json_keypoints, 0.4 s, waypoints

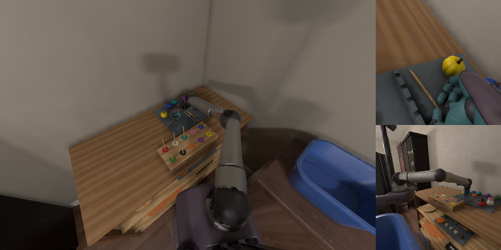R 712 144 4, -9 5 -99, 44 90 0, 1, tips 18 35 106, 19 59 108, 6 43 74, -10 40 66, -22 39 60. Base. Head -8 50. Camera 19 143 759, 63 -9 -77, -14 -99 0
{"arm": {"points": [723.3, 138.6, 123.6, 707.3, 134.8, 4.3, 716.8, 154.0, 4.3], "thumb": [17.7, 34.7, 106.1], "index": [18.5, 58.9, 107.7], "middle": [6.2, 43.3, 74.5], "ring": [-9.8, 40.1, 65.9], "little": [-21.7, 39.1, 59.5]}, "base": [0.0, 0.0, 0.000], "head": [-0.142, 0.876]}

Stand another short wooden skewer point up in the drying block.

{"arm": {"points": [724.7, 138.6, 121.5, 708.1, 137.0, 2.1, 720.4, 154.8, 2.2], "thumb": [17.7, 34.4, 106.3], "index": [18.4, 59.1, 108.1], "middle": [6.2, 43.4, 74.7], "ring": [-9.8, 40.2, 65.7], "little": [-21.5, 39.1, 59.5]}, "base": [-0.1, 0.0, 0.000]}
